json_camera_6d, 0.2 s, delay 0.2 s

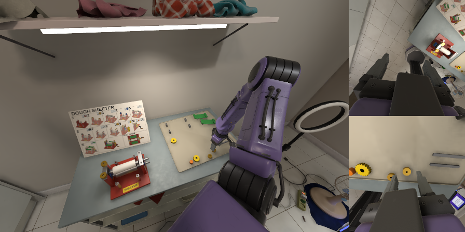R 269 198 759, 0 74 67, 80 -41 45, 52. L -559 125 223, 0 74 67, 74 -45 50, 94. Base. Head -42 42. Camera 717, 0 -74 -67
{"right": {"position": [0.269, 0.198, 0.759], "rotation": [-0.607, -0.534, 0.589, 0.795, -0.406, 0.451], "gripper": 0.052}, "left": {"position": [-0.559, 0.125, 0.223], "rotation": [-0.674, -0.493, 0.549, 0.739, -0.450, 0.502], "gripper": 0.094}, "base": [0.000, 0.000, 0.000], "head": [-0.740, 0.732]}

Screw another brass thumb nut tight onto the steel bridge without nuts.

{"right": {"position": [0.270, 0.218, 0.776], "rotation": [-0.607, -0.534, 0.589, 0.795, -0.406, 0.451], "gripper": 0.052}, "left": {"position": [-0.559, 0.125, 0.223], "rotation": [-0.674, -0.494, 0.549, 0.738, -0.451, 0.502], "gripper": 0.094}, "base": [0.000, 0.000, 0.000], "head": [-0.739, 0.732]}
